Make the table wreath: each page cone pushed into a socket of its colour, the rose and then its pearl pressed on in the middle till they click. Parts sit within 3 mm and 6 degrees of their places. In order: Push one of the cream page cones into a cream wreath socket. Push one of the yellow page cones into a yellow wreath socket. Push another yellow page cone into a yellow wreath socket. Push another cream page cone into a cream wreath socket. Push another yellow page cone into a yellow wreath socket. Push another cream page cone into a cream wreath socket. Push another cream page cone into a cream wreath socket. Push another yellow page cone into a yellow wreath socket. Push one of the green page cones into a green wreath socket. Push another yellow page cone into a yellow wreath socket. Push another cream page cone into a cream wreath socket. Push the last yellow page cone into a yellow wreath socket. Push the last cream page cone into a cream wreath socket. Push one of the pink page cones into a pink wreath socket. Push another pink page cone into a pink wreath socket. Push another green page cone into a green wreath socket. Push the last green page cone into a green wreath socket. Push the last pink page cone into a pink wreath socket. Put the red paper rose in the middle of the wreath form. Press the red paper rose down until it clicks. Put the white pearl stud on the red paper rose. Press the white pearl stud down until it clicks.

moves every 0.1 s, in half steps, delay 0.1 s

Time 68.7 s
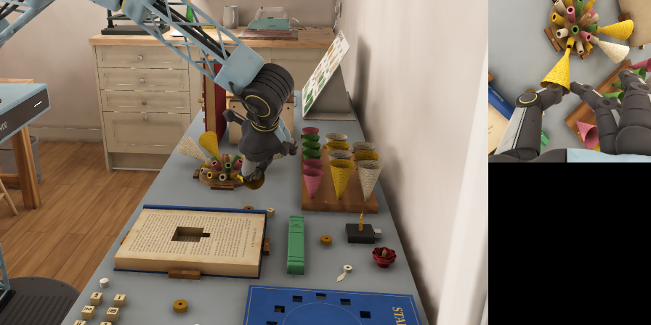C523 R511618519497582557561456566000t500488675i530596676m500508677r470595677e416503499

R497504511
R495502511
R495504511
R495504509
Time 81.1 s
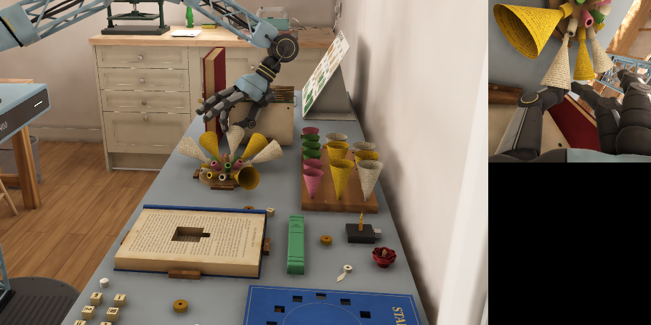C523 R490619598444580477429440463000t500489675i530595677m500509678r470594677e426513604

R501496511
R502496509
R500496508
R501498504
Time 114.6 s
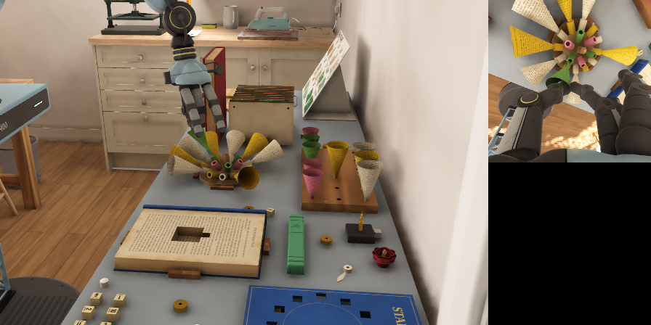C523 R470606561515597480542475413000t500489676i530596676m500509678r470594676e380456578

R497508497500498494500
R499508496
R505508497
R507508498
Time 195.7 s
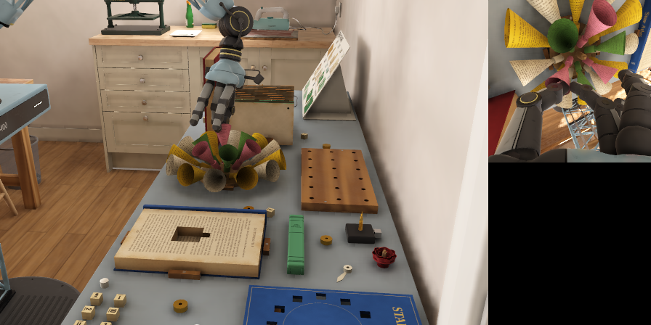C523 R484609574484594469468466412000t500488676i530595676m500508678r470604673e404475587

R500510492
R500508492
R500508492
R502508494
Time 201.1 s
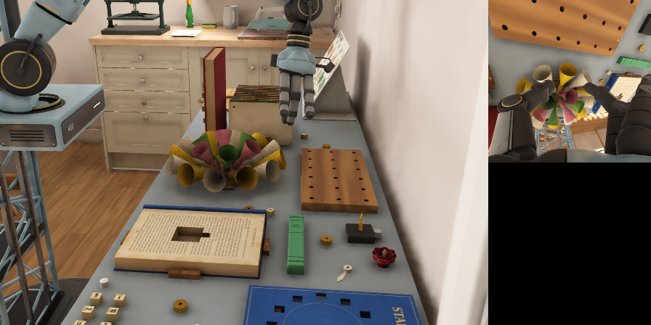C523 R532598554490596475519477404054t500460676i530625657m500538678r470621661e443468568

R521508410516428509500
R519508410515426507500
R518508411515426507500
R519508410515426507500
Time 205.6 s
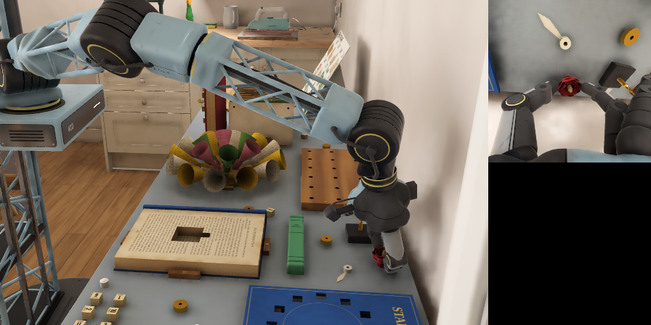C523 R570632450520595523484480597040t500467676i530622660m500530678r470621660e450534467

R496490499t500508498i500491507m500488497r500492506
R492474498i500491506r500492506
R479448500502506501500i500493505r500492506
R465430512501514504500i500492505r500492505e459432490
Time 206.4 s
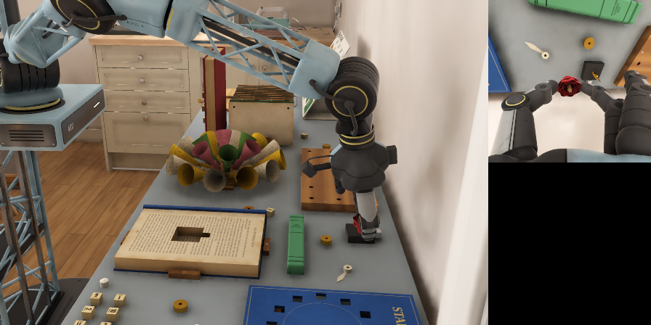C523 R557614460519596518508480598039t500467676i530603673m500530678r470604672e437509468

R434458587500548515500
R435462591498550514500
R436464596498552512500i500498501r500498501
R433466599498554512500
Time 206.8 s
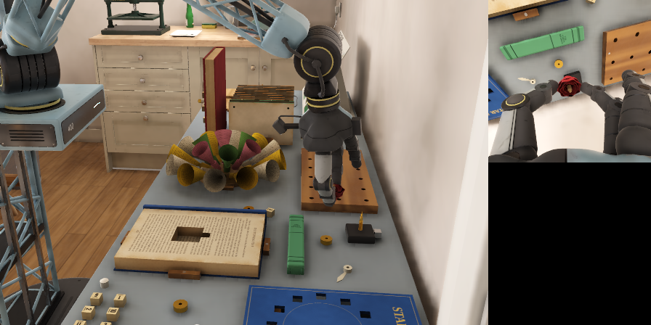C523 R544607477517598511543483588039t500467676i530601674m500530678r470600674e431485483

R432468603498558512500
R431470607497560511500
R429470612495562509500
R427472612493564508500
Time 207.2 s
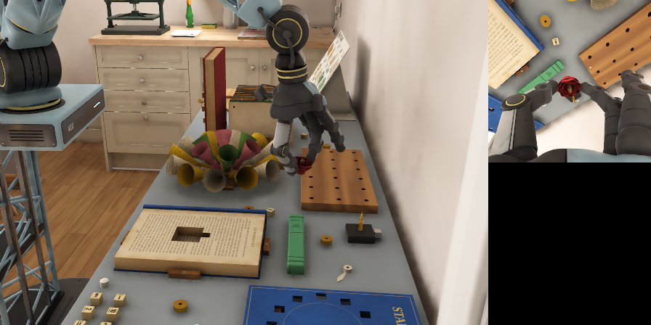C523 R529601498513599502577488563039t500467676i530600675m500530678r470599675e426467505

R427474612494564507500
R430478608494562505500e468446607
R434482603493560504500e469458595
R437486598493560502500
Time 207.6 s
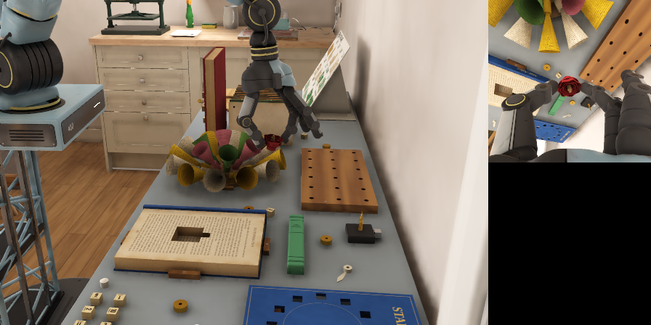C523 R515596520510599493597492524039t500467676i530600675m500530678r470599675e419455528

R440492595491558502500
R441498591492558500500
R443504587490558499500
R447514578490556497500
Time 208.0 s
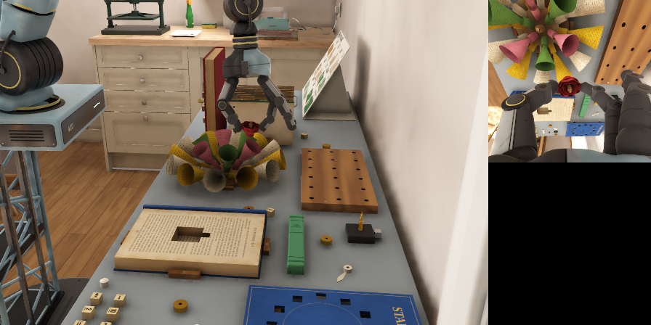C523 R503596538506598484598492484039t500467676i530600675m500530678r470599675e414450544

R452524571489554495500
R456532564489554495500
R459542559489554495500
R466558550487552494500
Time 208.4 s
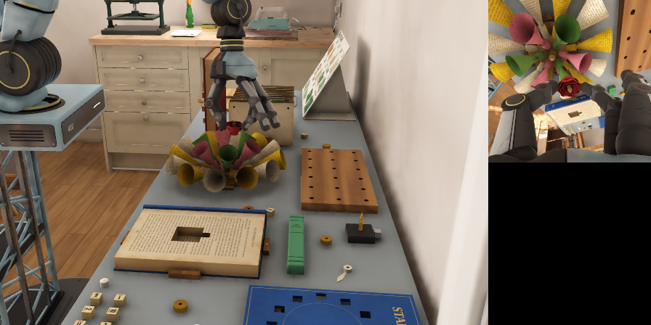C523 R493601552502597475585485450039t500467676i530600675m500530678r470599675e416450554

R474564538489546495500
R486552525492532498500e546524526
R494530513494518498500e530516513
R499514504498508499500
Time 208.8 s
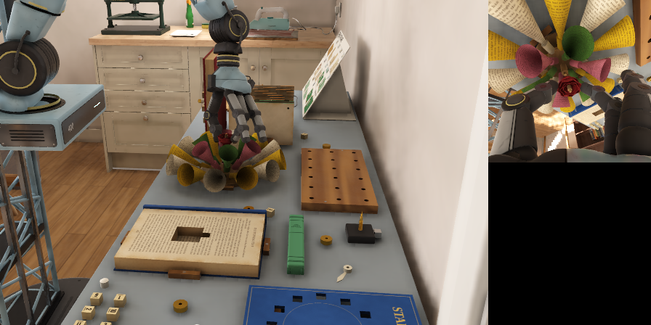C523 R490612557497595469570480432039t500467676i530600675m500530678r470599675e424455561

hold
hold
hold
R498502499
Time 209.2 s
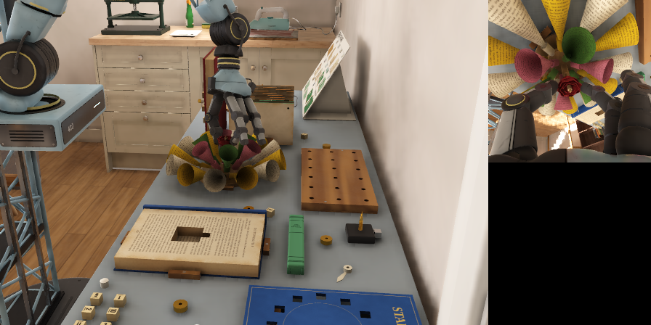C523 R490612557497595469569479431039t500467676i530600675m500530678r470599675e425455561

R499506498
R499510496
R499510498
R498510499
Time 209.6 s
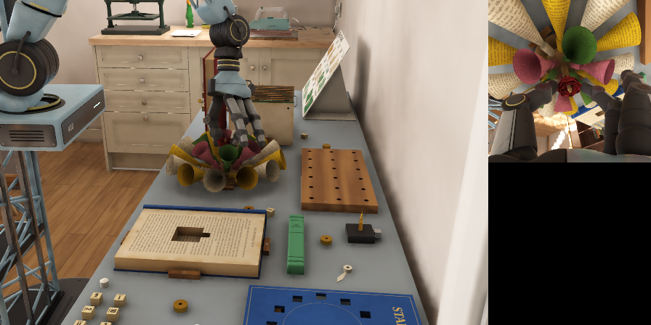C523 R490614557497595469569479431039t500467676i530600675m500530678r470599675e426455561

R500508500
R500508500
hold
R500504500
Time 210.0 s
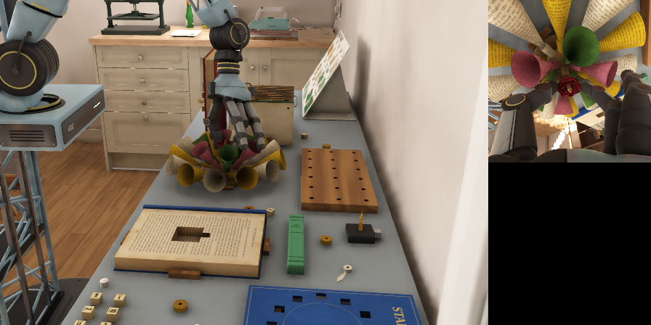C523 R489616557497595469569479431039t500467676i530600675m500530678r470599675e427456561

hold
R500504500
hold
R498504499
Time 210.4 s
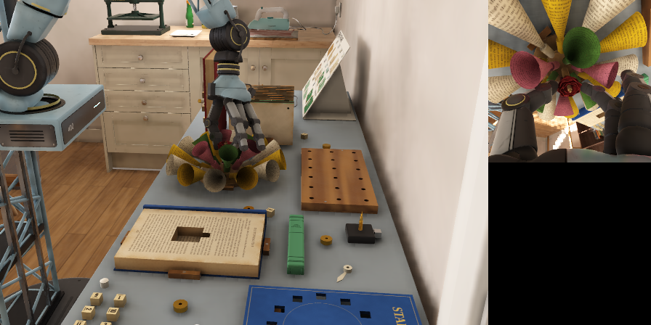C523 R489616557497595469569479431039t500467676i530600675m500530678r470599675e428456561

hold
R500504500
R500502500
R500504500
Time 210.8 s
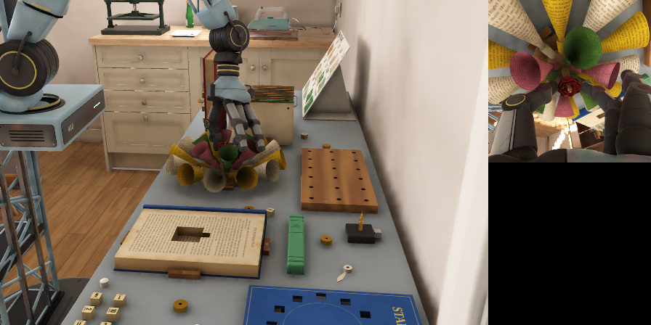C523 R489617557497595469569479431039t500467676i530600675m500530678r470599675e428457562

hold
hold
hold
Rt500505499m500494499r500499500
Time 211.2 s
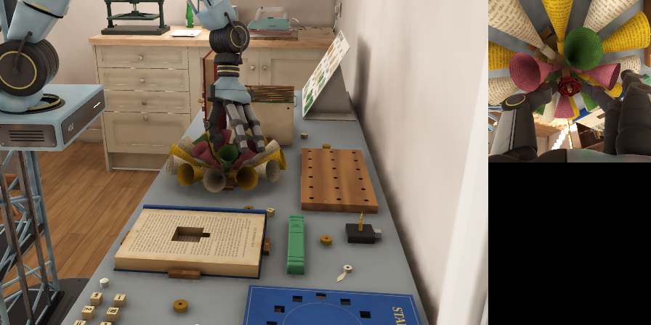C523 R489617557497595469569479431039t500467676i530600675m500530678r470599675e428457562

R500498500t500501500m500499500r500499500
Rt500499500m500501500r500501500
Rr500501500
R501496498504500499500t500499500
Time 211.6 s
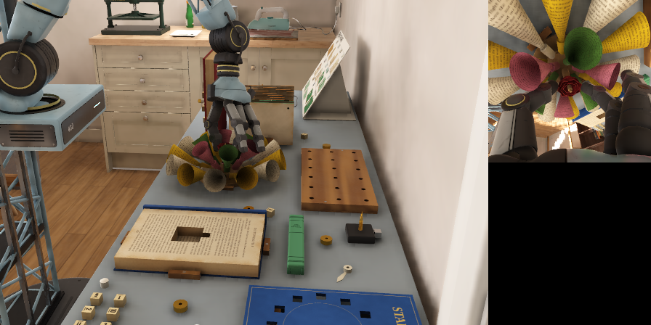C523 R489617557497595469569480431043t500466676i530600675m500532678r470599675e428457562

R499492498511500497500t500498500m500501500
R497484495525500495500t500496500m500503500e465480469
R496478493533500493500t500502499i500525482m500497499r500525482e454474459
R497476491536500492500t500507499i500521486m500490498r500522485e454476451
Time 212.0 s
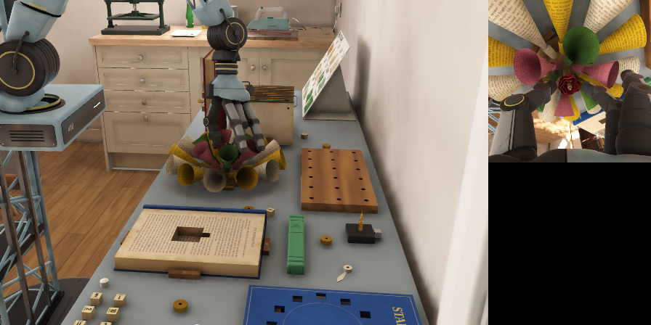C523 R489615557500598482569487429046t500464676i530604672m500533678r470603673e422453556

R498478491531500493500t500513497i500510493m500483495r500511493e464482454
R499488496520500496500t500501501i500508493m500500501r500510492
R500498500t500501501i500506495m500502502r500506495
Rt500502502m500502503
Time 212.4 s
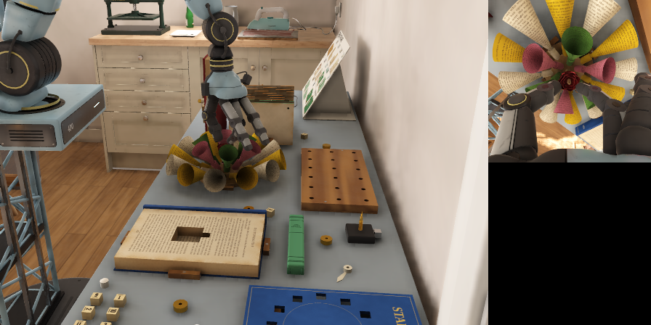C523 R489612556503600497569495428032t500470675i530622660m500526677r470622659e418451550

R500502500t500507501m500494501
Rt500510500m500495500r500501499
Rt500506500m500495500
Rm500498500
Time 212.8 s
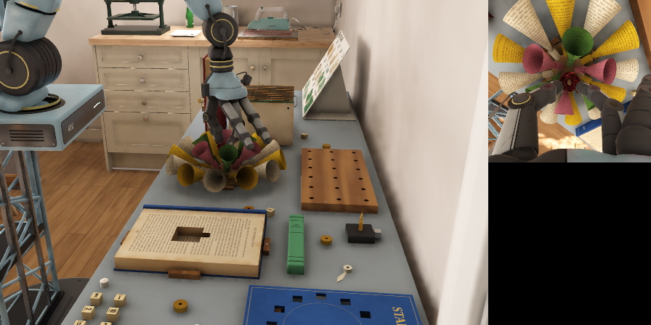C523 R489612556503600497569495428020t500478676i530625657m500521678r470624657e418451550

Rt500504498i500498501m500492497r500498502
Rt500502500i500499500m500499500r500501500
R500502500t500502499i500500499m500498499
R500506500t500505498i500498502m500494498r500498501
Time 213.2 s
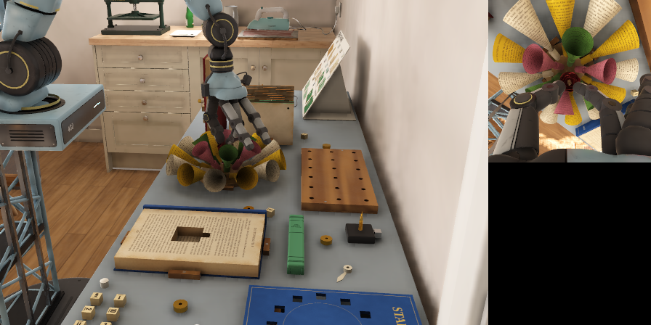C523 R489612556503600497569495428014t500480675i530623658m500517677r470625657e418451550

R501508498t500500501i500502499m500501501r500500499
R501510498t500501500i500501500m500499500r500501499
R501510498t500503499i500495504m500495499r500501499
Rt500505499m500493498r500498501
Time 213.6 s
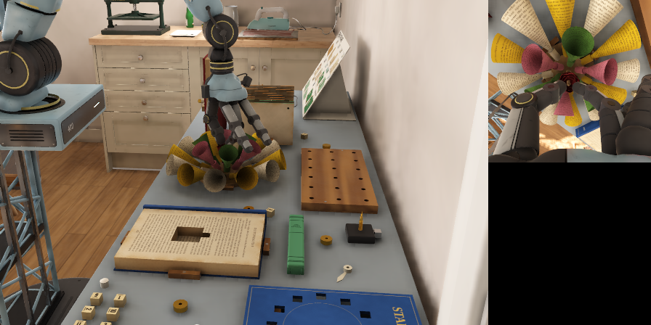C523 R489613556503600497569496428008t500483675i530624658m500514677r470620661e419452550

Rt500505498i500492506m500492497r500495504
R502508499t500497502i500505496m500506502r500505496
Rm500508503r500511490
Rt500495503m500510504r500511490
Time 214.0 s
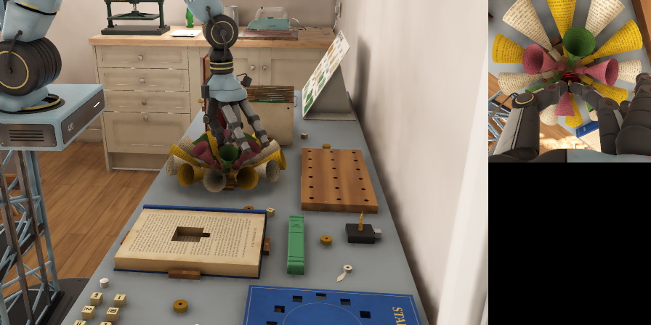C523 R489613556503600497569496428007t500484674i530623659m500514677r470619662e419452550

Rt500494503m500504501r500505496
Rt500494503m500501500
Rt500494503r500505496
R500500500500500500500t500491503m500502500r500502498
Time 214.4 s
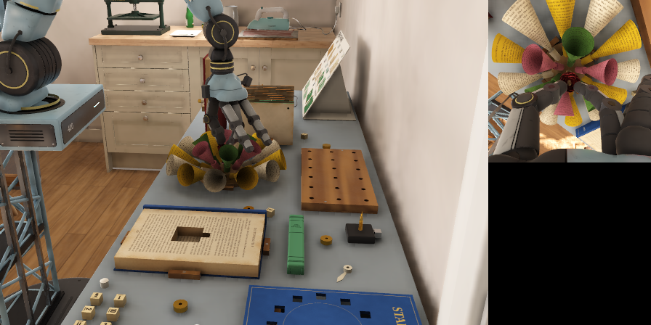C523 R489613556503600497569496428011t500483675i530625657m500518678r470623658e419452550

Rt500488503m500503500
R500498500t500488503m500503500r500501499
R498492499t500490502r500503497
R500478500t500500499
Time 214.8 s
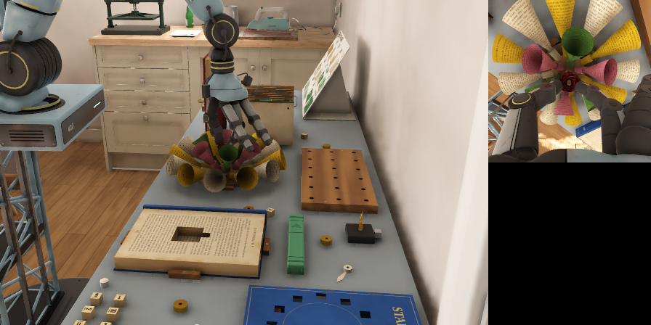C523 R489612556503600497569496428026t500471678i530625657m500521678r470622659e418451550

R500460500498500499500t500504498
R500450500t500505498
R500456500t500504499
R501468498
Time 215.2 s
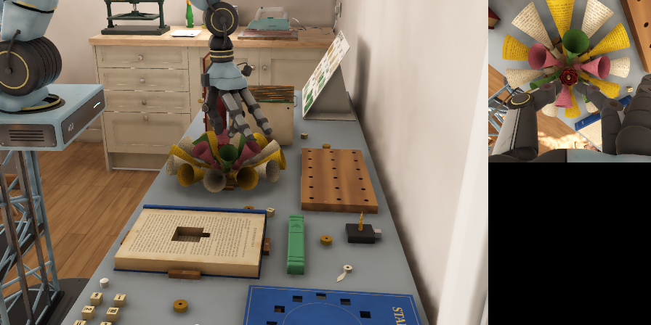C523 R489604556503600497569495428022t500475676i530625657m500521678r470622659e411448550

hold
R500494500
hold
hold
Rt500497501m500504501
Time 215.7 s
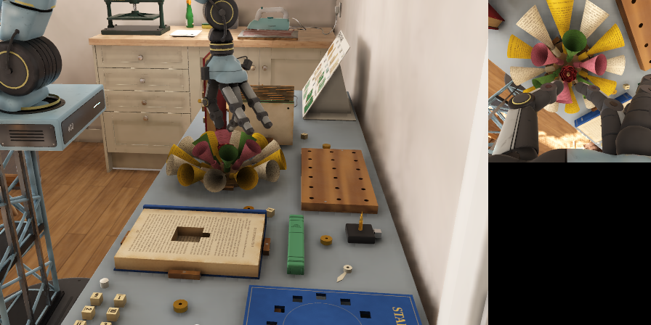C523 R489602556503600497569495428021t500477676i530625657m500521678r470622659e410448550

Rt500480506m500520505
Rt500460507m500545506
Rt500443502m500558501
Rt500449496m500551495
Rt500465493
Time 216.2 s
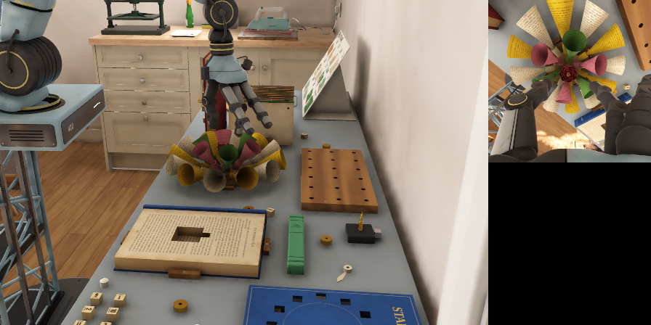C523 R489602556503600497569495428111t500435683i530625657m500570684r470622659e410448550

Rt500479494
Rt500489496
hold
R497502495t500502499m500497500r500502498
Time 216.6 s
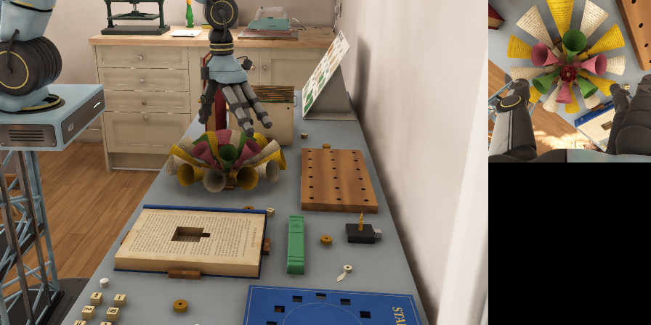C523 R489602556503600497569495428152t500408677i530625657m500590678r470622659e410448550

R493502483500498500500t500506500m500494500
R489504474500496500500t500510500m500491500
R486504471501496498500t500511499m500490499r500503497
R484506468501496498500t500510499m500490499
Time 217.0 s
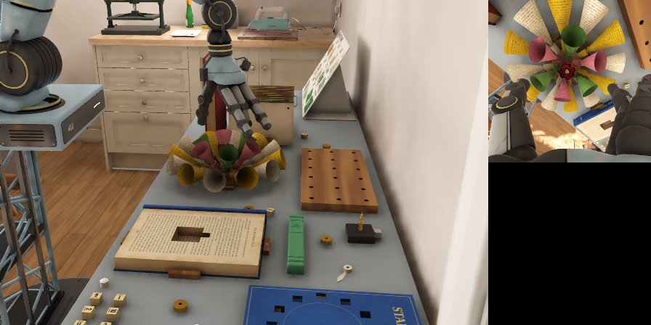C523 R487602551503600497570495429139t500417677i530625657m500580679r470621660e409447549

R484504468500496500500t500508499m500490499
R484504464500496500500t500507500m500490500
R482506461500496500500t500506500m500489500
R479508458500496500500t500507500m500489500
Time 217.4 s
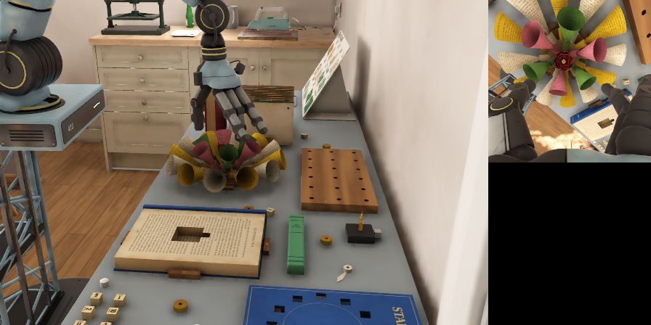C523 R485603545504600497572495431120t500425676i530625657m500569678r470621661e407447547

R480506456500494500500t500507500m500488500
R479508452500494500500t500508500m500489500
R476508449500494500500t500508500m500488500
R474508442500494500500t500509500m500488499
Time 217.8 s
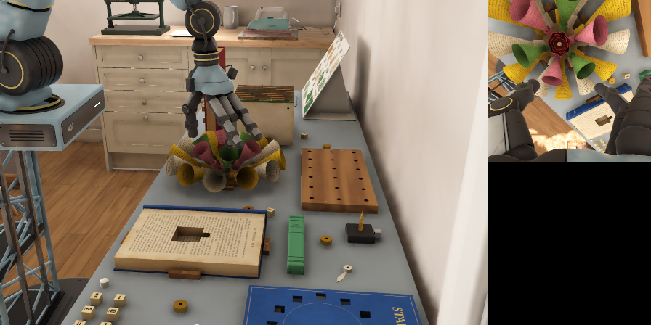C523 R480605535504600498575495434096t500434676i530625657m500554678r470621661e405446544

R472508439498494499500t500509500m500488494
R469510436498492499500t500509499m500488488
R468512434500492500500t500509500m500489485
R467510428500492500500t500509500m500490488
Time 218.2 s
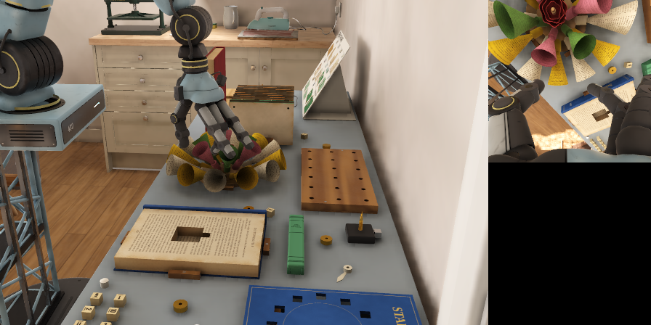C523 R475607524505600497578495438073t500443676i530625657m500539670r470621661e403446539

R466512425500492500500t500509497m500491493
R465512423500492500500t500511492m500490497
R463514420498492499500t500512487m500494499
R462512418498490499500t500511485m500495500
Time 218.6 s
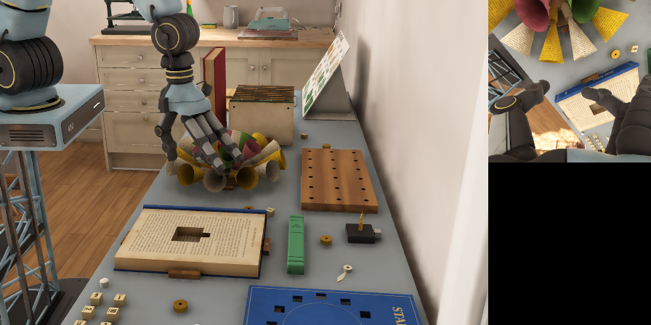C523 R468609508505600498581495442050t500455672i530625657m500528660r470621661e401447533

R461514420498490499500t500510488m500495500
R464514418500490500500t500509493
R464516418500490500500t500507498
R462514418498492499500t500506500
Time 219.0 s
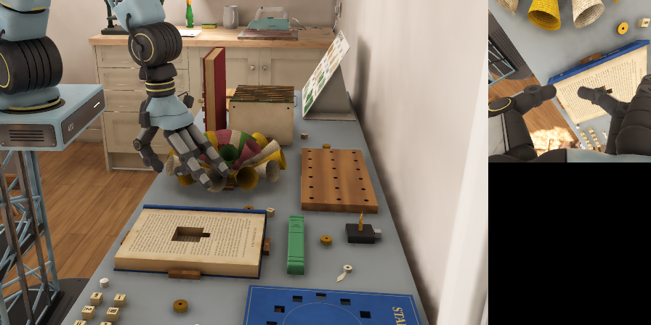C523 R460612492506600498585494448032t500467657i530625657m500523660r470621661e400448524

R462514418498492499500t500505501
R465514421498492499500t500502501
R467516421500490500500t500502500i500499501m500496499r500503497
R469516424498492499500t500501500i500500499m500500501r500504496e487514446
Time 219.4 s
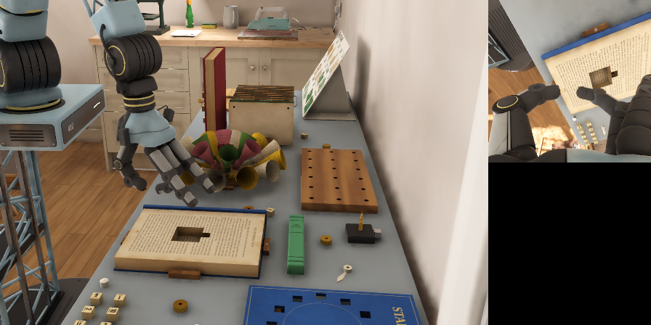C523 R453615475507600498588493454026t500472658i530625657m500522660r470621661e399451515

R470516426498492499500m500501500e484516447
R471516429498492499500t500503500r500503497e487516452
R473518436500492500500i500505496m500501500e492518456
R477516437498494499500i500505496
